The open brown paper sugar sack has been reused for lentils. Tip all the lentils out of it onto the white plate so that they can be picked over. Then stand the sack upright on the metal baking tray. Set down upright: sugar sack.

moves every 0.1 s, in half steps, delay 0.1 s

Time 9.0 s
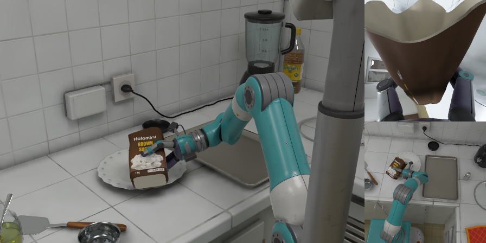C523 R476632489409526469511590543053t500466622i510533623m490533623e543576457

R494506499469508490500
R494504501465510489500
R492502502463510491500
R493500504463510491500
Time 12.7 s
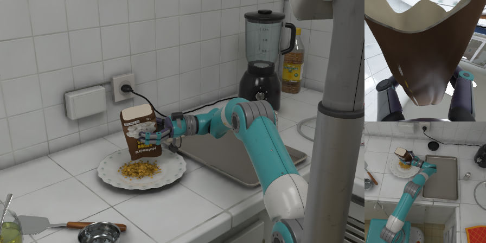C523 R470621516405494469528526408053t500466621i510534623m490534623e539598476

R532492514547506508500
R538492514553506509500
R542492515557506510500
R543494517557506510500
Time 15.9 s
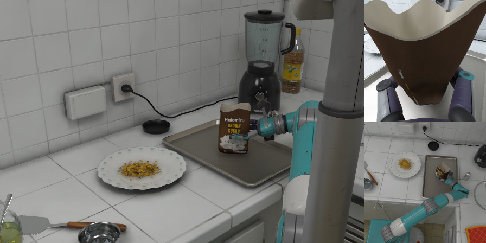C523 R538638549405526519519500598053t500466621i510534623m490534623e575603478

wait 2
R500500498t500527493i500476495m500476495
Rt500510499i500491499m500491499
Rt500499500i500501500m500501500
Rt500498500i500502500m500502500
Rt500498500i500503500m500503500
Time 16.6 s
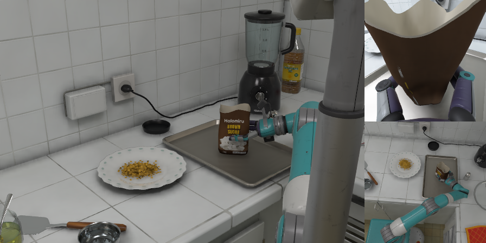C523 R538639549405526519519500598057t500464622i510536623m490536623e575603478

Rt500497500i500503500m500503500
Rt500494500i500506500m500506500
Rt500493501i500506500
Rt500496501i500505500m500503500
Ri500503500
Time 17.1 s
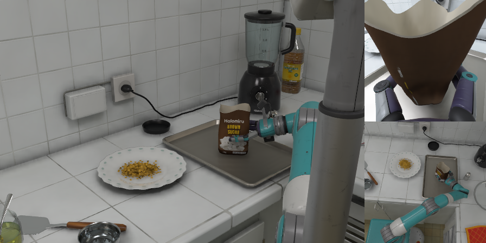C523 R538639548405526519519500598071t500457622i510542623m490542623e575603478

R502500500t500497500i500506500m500503500
R508500498t500491500i500509500m500510500
R516498497m500509500
R530492496i500504500
R541486493
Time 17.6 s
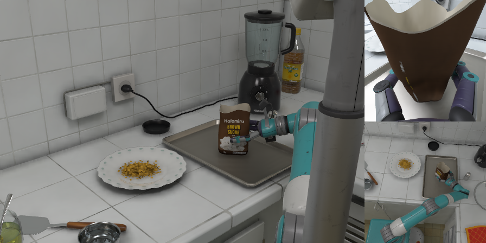C523 R540639548405526519519500598085t500450623i510551623m490549624e575603478

R553480489
R561472487
R561464487
R559458487
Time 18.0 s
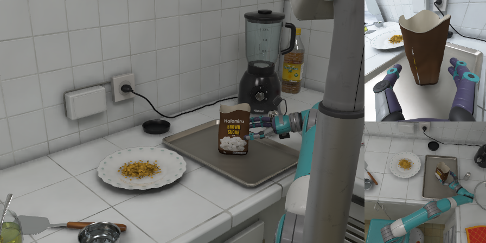C523 R551635546405526519519500598089t500448622i510552623m490551623e581604476

R551452489
R543452493
R532464495
R518476496
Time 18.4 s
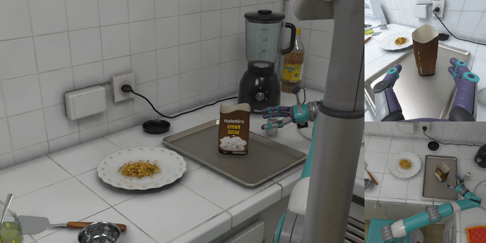C523 R562625544405526519519500598089t500447622i510552623m490551623e586605474

R508488498
R502496500
hold
hold
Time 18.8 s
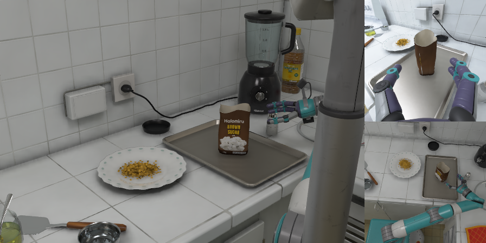C523 R565622543405526519519500598089t500447622i510552623m490551623e588607474

hold
hold
hold
hold
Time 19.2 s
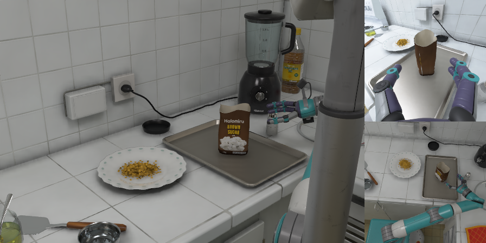C523 R565622543405526519519500598089t500447622i510552623m490551623e588607474

hold
hold
hold
hold
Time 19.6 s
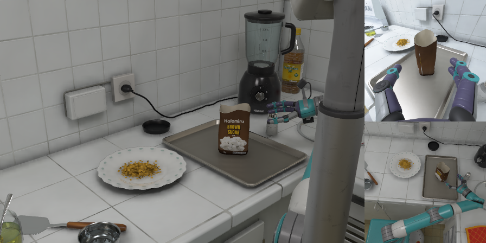C523 R565622543405526519519500598089t500447622i510552623m490551623e588607474

done
